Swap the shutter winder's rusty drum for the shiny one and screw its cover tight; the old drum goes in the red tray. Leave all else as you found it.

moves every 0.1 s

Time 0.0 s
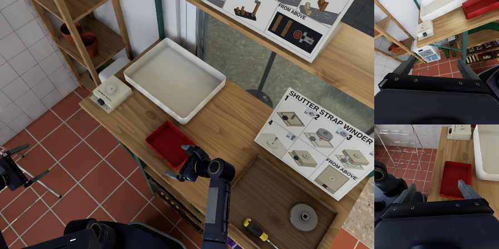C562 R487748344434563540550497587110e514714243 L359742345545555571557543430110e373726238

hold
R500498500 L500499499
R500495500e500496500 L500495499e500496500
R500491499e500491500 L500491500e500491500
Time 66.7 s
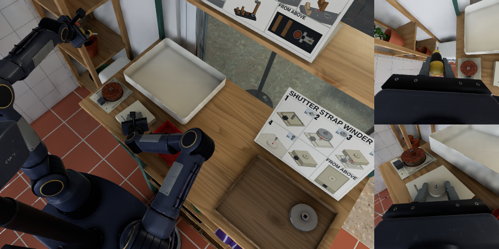C562 R438780413483550585598500520044e507704339 L397700463507571570561553441028e375641347

R500501498
hold
R500501498500500500516
hold
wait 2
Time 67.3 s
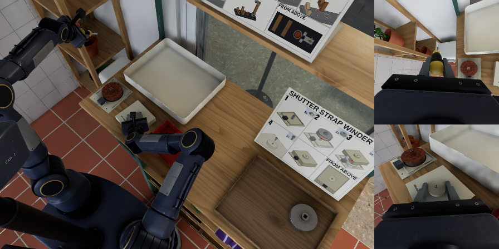C562 R438780413482550585598500520053e507705339 L397700463506571570561553441028e375641347

hold
hold
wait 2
R501492499
R500483499
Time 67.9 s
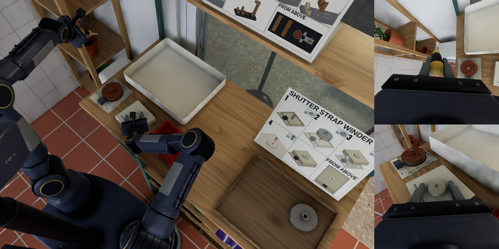C562 R438779413482550585598500520060e507704339 L397700463506571570561553441028e375641347

R496472502
R491466507499500500500
R481467518497499499500
R470472528496498499500
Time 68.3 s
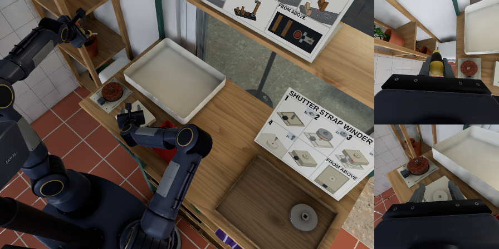C562 R434767417482552584598500521060e502693338 L397700463506571570561553441028e375641347

R462479535496498499500
R459486538496498499500
R458496539496498499500
R460501537496498499500
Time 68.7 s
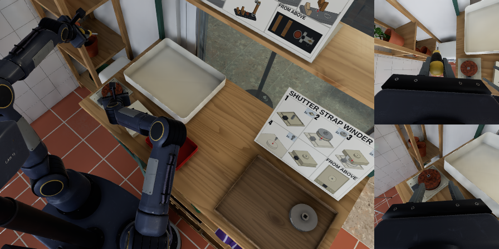C562 R417761434481557580597500524060e481689343 L397700463506571570561553441028e375641347

R469503528497498499500
R480503518
R491503509499499500500
hold
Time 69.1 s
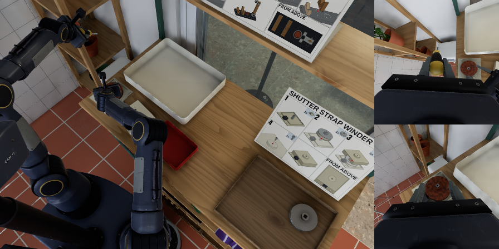C562 R408763443479560577597500526060e469695346 L397700463507571570561553441028e375641347

hold
hold
R499506503
R498514508
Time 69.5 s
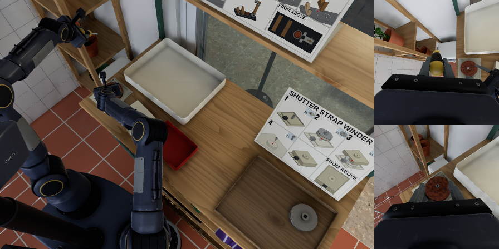C562 R408763444479560577597500526060e469696347 L397700463506571570561553441028e375641347

R496524513
R495528516
R496529514
R498524509
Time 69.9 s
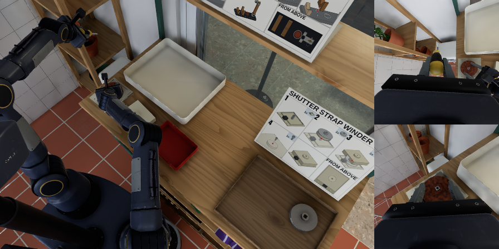C562 R406774450479561577597500526060e463708349 L397700463506571570561553441028e375641347

R500517503
R500509500
R500503499
hold
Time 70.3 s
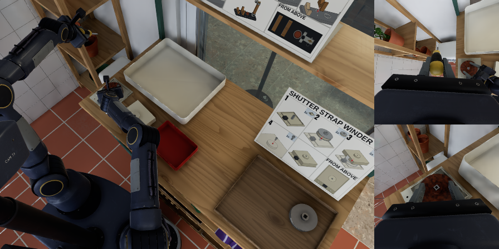C562 R406780452479560577597500526060e462713350 L397700463506571570561553441028e375641347

hold
hold
R501499498500501500460
R501499498500501500460
R500498498501500500460
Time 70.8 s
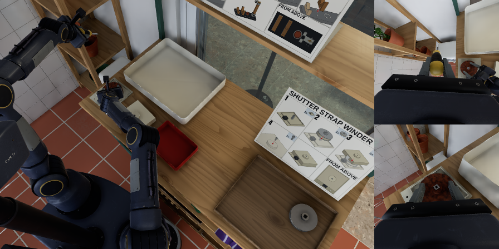C562 R406780452480560577597500525060e461713350 L397700463506571570561553441028e375641347

hold
R500499498500500499460
R501499499500500500461
hold
